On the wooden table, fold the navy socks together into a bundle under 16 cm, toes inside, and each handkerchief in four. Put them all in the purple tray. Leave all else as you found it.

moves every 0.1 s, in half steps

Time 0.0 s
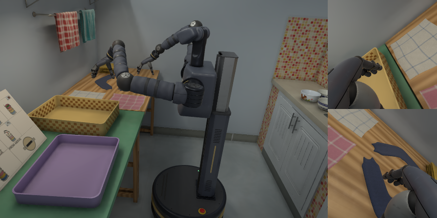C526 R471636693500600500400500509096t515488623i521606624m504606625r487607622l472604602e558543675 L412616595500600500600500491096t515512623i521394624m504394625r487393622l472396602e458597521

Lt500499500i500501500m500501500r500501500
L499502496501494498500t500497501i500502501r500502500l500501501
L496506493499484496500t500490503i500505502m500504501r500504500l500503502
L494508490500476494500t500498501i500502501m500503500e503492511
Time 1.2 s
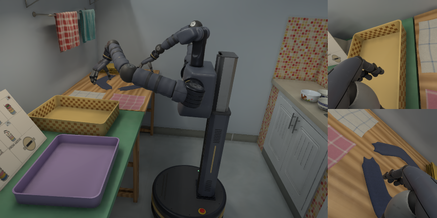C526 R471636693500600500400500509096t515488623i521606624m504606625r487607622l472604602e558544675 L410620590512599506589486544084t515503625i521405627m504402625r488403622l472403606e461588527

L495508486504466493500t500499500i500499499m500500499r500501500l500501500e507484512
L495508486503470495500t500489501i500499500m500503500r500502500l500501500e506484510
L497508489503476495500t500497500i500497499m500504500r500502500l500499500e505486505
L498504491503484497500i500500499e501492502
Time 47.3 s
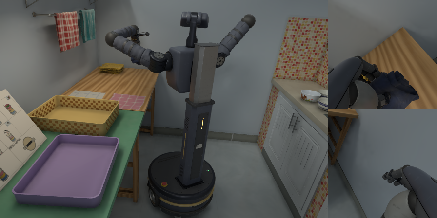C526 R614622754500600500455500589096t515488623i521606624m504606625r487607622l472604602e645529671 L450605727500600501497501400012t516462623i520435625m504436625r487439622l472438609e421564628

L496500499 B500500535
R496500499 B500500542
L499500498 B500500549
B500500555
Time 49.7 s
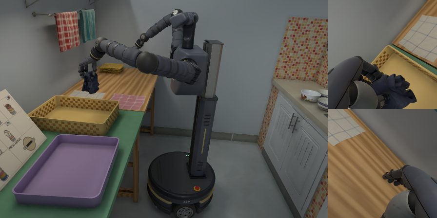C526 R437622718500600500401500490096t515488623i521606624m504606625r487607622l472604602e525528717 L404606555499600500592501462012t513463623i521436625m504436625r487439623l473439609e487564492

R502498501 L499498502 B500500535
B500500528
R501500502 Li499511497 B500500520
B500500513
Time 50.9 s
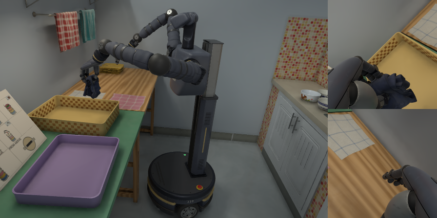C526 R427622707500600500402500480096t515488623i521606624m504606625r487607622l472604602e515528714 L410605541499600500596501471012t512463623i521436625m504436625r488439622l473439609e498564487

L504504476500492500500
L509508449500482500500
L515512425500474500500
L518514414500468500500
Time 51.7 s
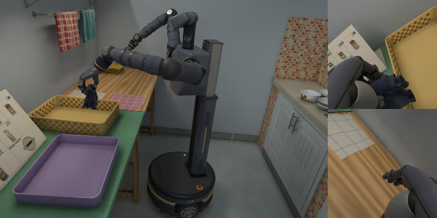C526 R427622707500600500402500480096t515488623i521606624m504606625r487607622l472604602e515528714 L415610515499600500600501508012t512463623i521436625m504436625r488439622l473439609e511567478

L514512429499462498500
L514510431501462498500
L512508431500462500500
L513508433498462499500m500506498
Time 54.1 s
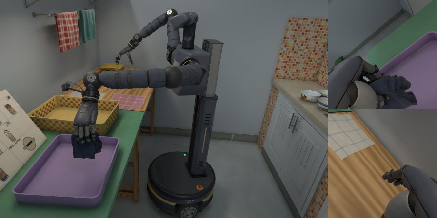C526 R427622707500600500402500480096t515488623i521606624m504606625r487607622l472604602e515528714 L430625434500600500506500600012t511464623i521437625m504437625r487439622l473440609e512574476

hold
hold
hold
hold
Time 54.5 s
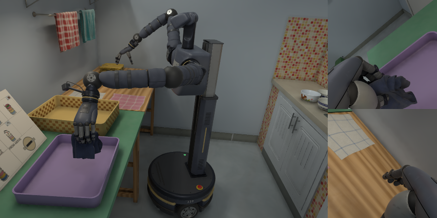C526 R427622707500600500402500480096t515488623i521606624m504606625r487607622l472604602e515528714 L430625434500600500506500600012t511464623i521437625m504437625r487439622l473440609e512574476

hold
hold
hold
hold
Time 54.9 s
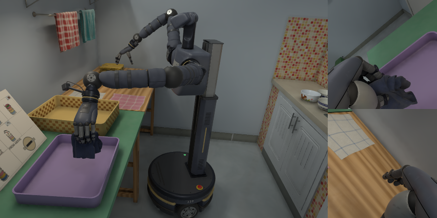C526 R427622707500600500402500480096t515488623i521606624m504606625r487607622l472604602e515528714 L430625434500600500506500600012t511464623i521437625m504437625r487439622l473440609e512574476

hold
hold
hold
hold
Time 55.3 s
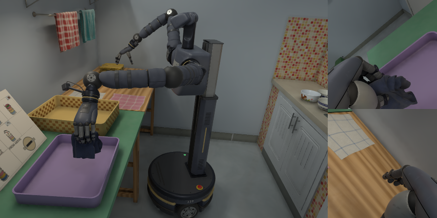C526 R427622707500600500402500480096t515488623i521606624m504606625r487607622l472604602e515528714 L430625434500600500506500600012t511464623i521437625m504437625r487439622l473440609e512574476

hold
hold
hold
hold
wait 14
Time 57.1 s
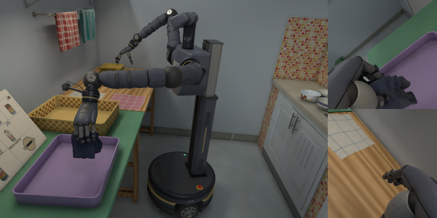C526 R427622707500600500402500480096t515488623i521606624m504606625r487607622l472604602e515528714 L430625434500600500506500600012t511464623i521437625m504437625r487439622l473440609e512574476

Rt500502501i500498501m500497500r500497500l500498501 L501522511500496500500
Rt500507502i500497501m500498500r500494500l500496502 L504548524500494500500
Rt500503501m500497500r500497500l500498501 L505568534500494500500
Rt500506501i500494501m500495500r500495500l500499501 L506576539
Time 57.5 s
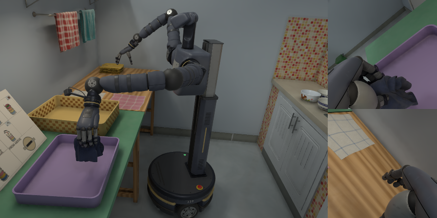C526 R427622707500600500402500480096t515492624i521604625m504604625r488602622l472601604e515528714 L431631438500600500504500600012t511464623i521437625m504437625r487439622l473440609e512576475

L506578547496498499500e501518498
Rt500504500i500495500m500495500r500495500l500496502 L507576553492500500500e494514500
Rt500503500i500497500m500495500r500496500l500498501 L504566557481500501500e486512505
Rt500504501i500499500m500498500r500495500l500494503 L504554557473500501500
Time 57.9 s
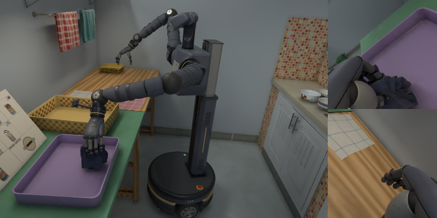C526 R427622707500600500402500480085t515497625i521596626m504598625r488597622l472599605e515528714 L432649449500600492503508600012t511463623i521437625m504437625r487439622l473440609e511580475

Rt500517501i500493501m500495500r500496500 L501546558469500500500e472526511
Rt500503500i500497500m500495500r500495500l500498501 L501540558469500500500e467532514
Rt500499499m500495500r500496500l501496501 L501538560469498500500e455526523
Rt500496498i500496499m500495500r500495500l501496502 L501536560471498501500e451520529
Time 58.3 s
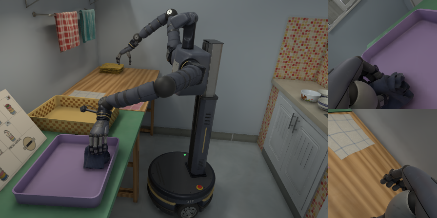C526 R427622707500600500402500480072t515506626i521592626m504593625r488592622l472595607e515528714 L433657459499596472503528596011t512463623i521437626m504436625r487439622l473440609e504585479

Rt500500499i500498499m500495500r500496500l500495502 L502530556475500502500e453522529
Rt500503500i500497500m500495500r500497500 L502522546481500501500t505483494e465520524
Rt500503500i500499500m500499500 L501512527t504492497i499504498m500501499r500497500l499494501e479506515
Rt500514500i500493500m500497500l500499500 L502506509498500499500t503511501i500492500m500490500r500490500l499487501e492500506
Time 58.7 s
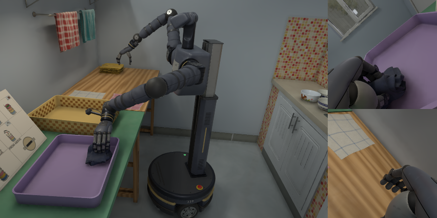C526 R427622707500600500402500480069t515505625i521589626m504587625r488588622l472590609e515529714 L433663470498590457503543590012t512463623i521436626m504436625r487439622l473439610e496589484

Rt500503500i500498500m500499500 Lt503523502i500484500m500486500r500485500l500483501
Rt500513500i500493500m500495500 Lt502525501i500483500m500484500r500482499l500487500
Rt500495500i500501500m500501500 Lt501519500l501489499
Rm500501500 Lt500507500i500496500m500495500r500493499l500492499
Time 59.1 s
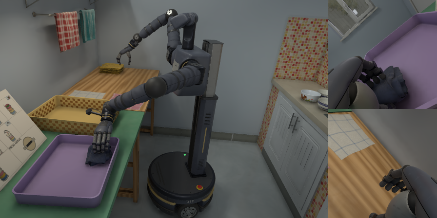C526 R427622707500600500402500480054t515515625i521583626m504584625r488587622l472589609e516529714 L433663470498590457503543590053t515487624i521419626m504419625r487420622l472421610e496589484

Lt500501500l500495499
Lt500498500
Ri500501500
hold
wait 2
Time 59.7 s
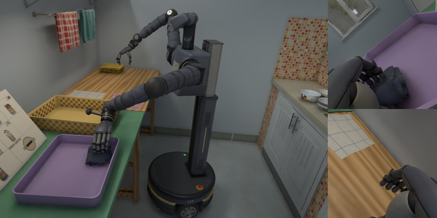C526 R427622707500600500402500480064t515507625i521586625m504586625r488587622l472589609e516529714 L433663470498590457503543590055t515488624i521418626m504418625r487418621l472416609e496589484

L500480508502500499500
L500458516508500500500t500504500i500496500m500496500r500496500l500495500
L501444521518500501500t500505500i500495500l501497500
L502440515527500499500r500496500
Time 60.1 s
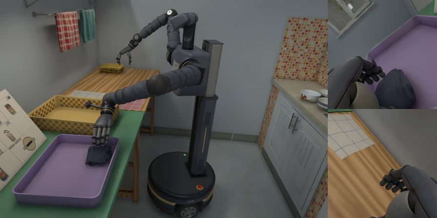C526 R427622707500600500402500480064t515507625i521586625m504586625r488587622l472589609e516529714 L433654474499594465503535594062t515491624i521415626m504415625r487414621l473413609e499585482

L500442500533500498500l500499500
L500450485536500497500
L500464461537500499500
L499476440535500499500e543490478
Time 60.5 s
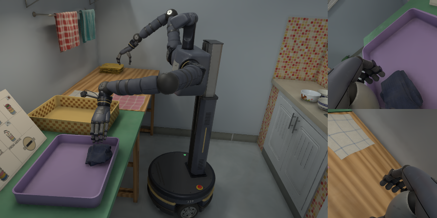C526 R427622707500600500402500480064t515507625i521586625m504586625r488587622l472589609e516529714 L433645469500600491503509600064t515493624i521414626m504414625r487413621l472411609e508581477

L499488417525500500500e533494484
L498492404512500501500
L498490402
L499482409500500500500
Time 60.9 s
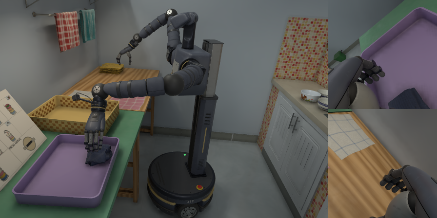C526 R427622707500600500402500480064t515507625i521586625m504586625r488587622l472589609e515528715 L432643450500600500503500600064t515493624i521414626m504414625r487413621l472412609e513581474

L498482429
L499484450
L500492475
hold
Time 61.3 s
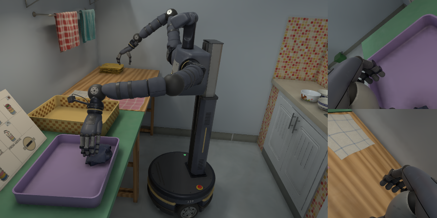C526 R427622707500600500402500480064t515507625i521586625m504586625r488587622l472589609e515528714 L432640441500600500503500600064t515493624i521414626m504414625r487413621l472412609e514581474

L500500500
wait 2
B500500492
B500500477
R501500502 L497498503 B500500459
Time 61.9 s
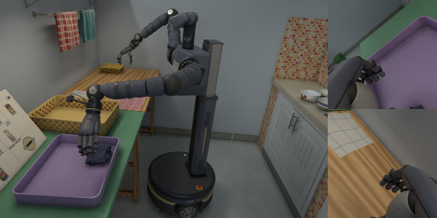C526 R430622710500600500402500483064t515507625i521586625m504586625r488587622l472589609e518528715 L428641444500600500506500600064t515493624i521414626m504414625r487413621l472412609e510581475

B500500446
R503502505 L498498506 B500500436
L499500504 B500500430
B500500428
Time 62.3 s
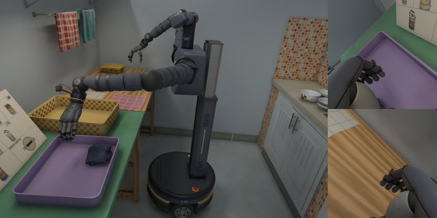C526 R450622730500600500400500501064t515507625i521586625m504586625r488587622l472589609e538529720 L400640470500600500524500597064t515493624i521414626m504414625r487413621l472412609e486581485

B500500432
B500500439
B500500449
B500500462
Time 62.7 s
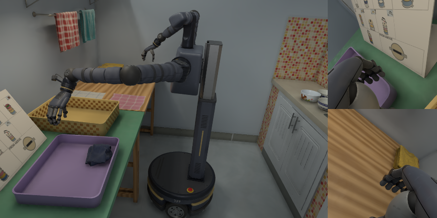C526 R472622746500600500402500517064t515507625i521586625m504586625r488587622l472589609e559529720 L379640497500600500539500592064t515493624i521414626m504414625r487413621l472412609e465581499

R498498499 L501500496 B500500479
L502500494
R497500497 L502500492
hold
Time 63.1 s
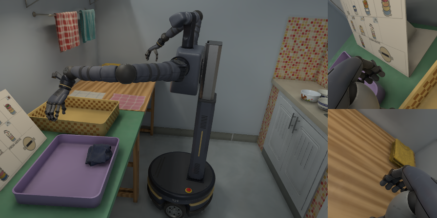C526 R480622750500600500403500523064t515507625i521586625m504586625r488587622l472589609e563529720 L373640506500600500544500590064t515493624i521414626m504414625r487413621l472412609e461581502

L500500500
hold
hold
hold
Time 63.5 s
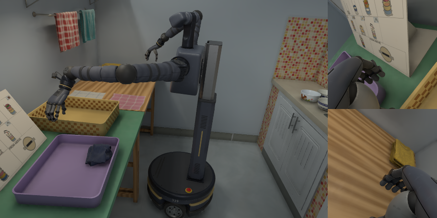C526 R479622750500600500403500523064t515507625i521586625m504586625r488587622l472589609e563528720 L374640506500600500544500590064t515493624i521414626m504414625r487413621l472412609e461581502

R501498498
hold
hold
hold
R498500499499500502500
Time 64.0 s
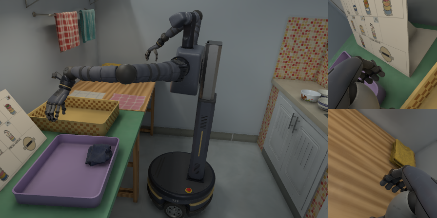C526 R479622750500600500403500523064t515507625i521586625m504586625r488587622l472589609e563528720 L374640506500600500544500590064t515493624i521414626m504414625r487413621l472412609e461581502

R496502499498500506500
R492504500497500510500
R485506500496502515500
R477508500494502521500
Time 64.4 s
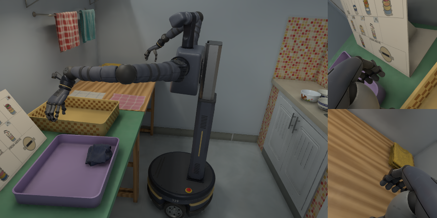C526 R477623749493600498403493523064t515507625i521586625m504586625r488587622l472589609e565532723 L374640506500600500544500590064t515493624i521414626m504414625r487413621l472412609e461581502

R473510499493504525500
R469510498494506530500
R464512497494508531500
R460514496491510533500
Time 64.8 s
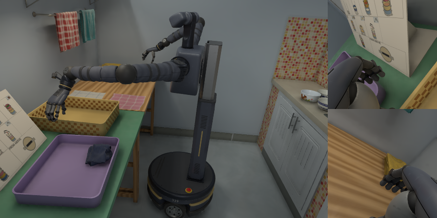C526 R470625749472596494407475528064t515507625i521586625m504586625r488587622l472589609e571542730 L374640506500600500544500590064t515493624i521414626m504414625r487413621l472412609e461581502

R456518495491514533500e519582546
R453522490492516531500e515594547
R450530485491518529500e506604547
R448534476490518522500e491610543
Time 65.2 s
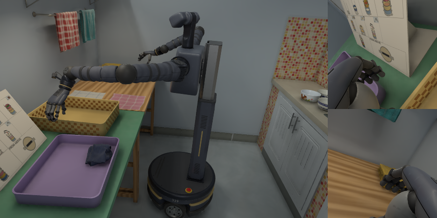C526 R459629747451587492419457540064t515507625i521586625m504586625r488587622l472589609e573561740 L374640506500600500544500590064t515493624i521414626m504414625r487413621l472412609e461581502

R447538466490518516500e482610539
R445542450490516508500e464610534
R444544436489512501500e449608528
R446546420491508494500
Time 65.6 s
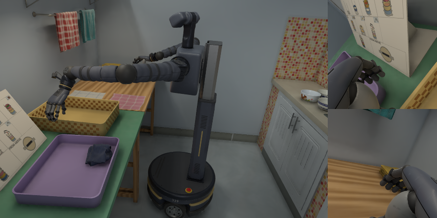C526 R447638737444582492427456552064t515507625i521586625m504586625r488587622l472589609e566585747 L374640506500600500544500590064t515493624i521414626m504414625r487413621l472412609e461581502

R450544404493502488500
R456542389494494482500e420584506
R463534379497488479500e408572497
R471526373502482476500e403560491
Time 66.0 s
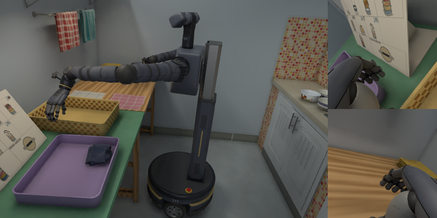C526 R438646714455588487421467552064t515507625i521586625m504586625r488587622l472589609e549603748 L374640506500600500544500590064t515493624i521414626m504414625r487413621l472412609e461581502

R484524370505476472500e403552483
R494514372509472473500e404540479
R505508379511470474500e406530473
R514504390513468474500e412520471
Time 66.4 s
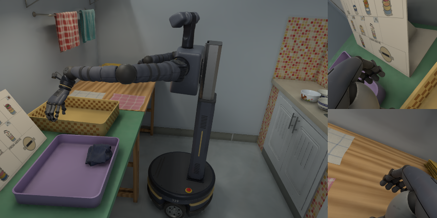C526 R437651686476596485408482533064t515507625i521586625m504586625r488587622l472589609e528613744 L374640506500600500544500590064t515493624i521414626m504414625r487413621l472412609e461581502

R519500402516468477500e421512471
R522496417515470481500e429506471
R522496431514472485500e441500474
R520496445514476487500
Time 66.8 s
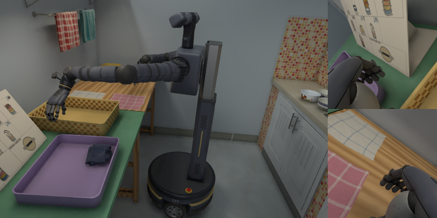C526 R442650668492599493401493510064t515507625i521586625m504586625r488587622l472589609e513614738 L374640506500600500544500590064t515493624i521414626m504414625r487413621l472412609e461581502

R519496459513480491500
R516496471508486492500
R508496484505492495500
hold
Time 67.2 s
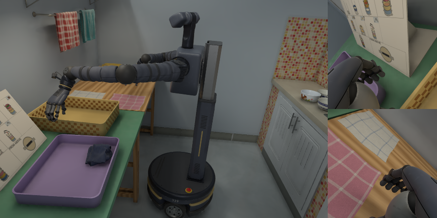C526 R446650662499600500400499499064t515507625i521586625m504586625r488587622l472589609e506614735 L374640506500600500544500590064t515493624i521414626m504414625r487413621l472412609e461581502

R500500500
hold
hold
R500502500 L512492518500504500500
R501504498 L525484538500510500500
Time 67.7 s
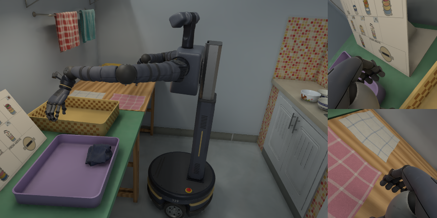C526 R445650662499600500400499499064t515507625i521586625m504586625r488587622l472589609e506614735 L374640507500600500545500589064t515493624i521414626m504414625r487413621l472412609e462581501

R501506496 L540484560500516500500
R501508496 L550490577500522500500
R499510496 L556498585500526500500e519494482
R499508496 L558500587500528500500e513492489
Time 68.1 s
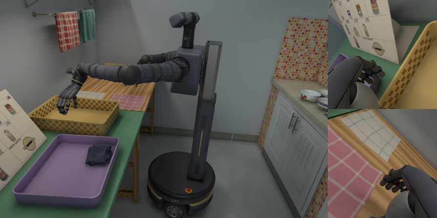C526 R445652661499600500400499499064t515507625i521586625m504586625r488587622l472589609e506615734 L384638522499600500558501581064t515493624i521414626m504414625r487413621l472412609e466580497

R499508496 L558500587500530500500
R499508496 L557500589500532500500
R499508496 L557498589501532498500
R500508494 L558500587501534498500
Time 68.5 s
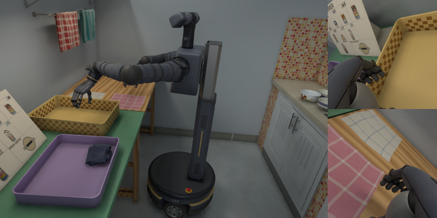C526 R445653660499600500400499499064t515507625i521586625m504586625r488587622l472589609e505616733 L397637541499600499575501566064t515493624i521414626m504414625r487413621l472412609e468580496

R500510494 L558500587501536498500e497490503
R499510496 L558500587500536500500e491488510
R499508496 L558500587500536500500e486490515
R499508496 L557500589501536498500e480492520
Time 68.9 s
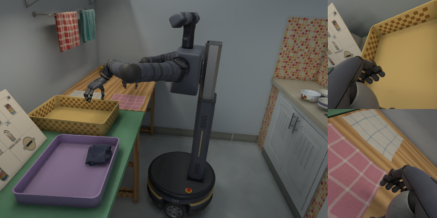C526 R445655659499600500400499499064t515507625i521586625m504586625r488587622l472589609e505617732 L409638560498600499590502544064t515493624i521414626m504414625r487413621l472412609e466578498

R499508496 L557500589501536498500e477490523
R499508496 L558500587501536498500e474490530
R499508496 L558500587502536501500e472488536
R499508496 L557500589502534501500
